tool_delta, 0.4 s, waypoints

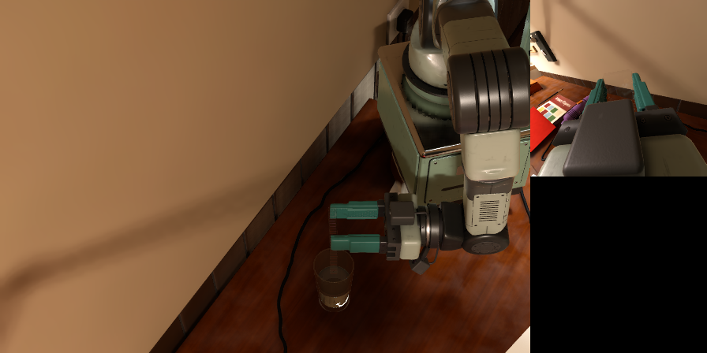R 34 1142 771, -100 -2 3, 3 0 100, 48. Camera 1371, -6 79 61, 100 7 0

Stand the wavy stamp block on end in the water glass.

R443500499500500500490
